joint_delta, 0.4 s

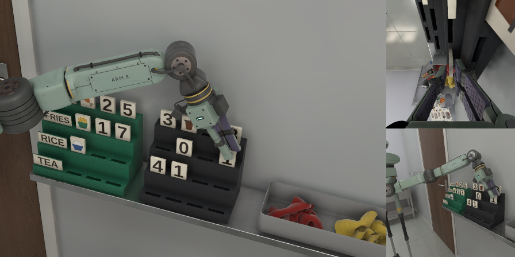R joints -24 102 81 37 -99 -77 23, 1010 -6 935, 42 -27 -87, 59 81 4, 15. Torso joints 556. Camera 553 -966 1782, 29 75 -60, 95 -32 6

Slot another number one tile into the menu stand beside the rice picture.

R493493499512504506497500
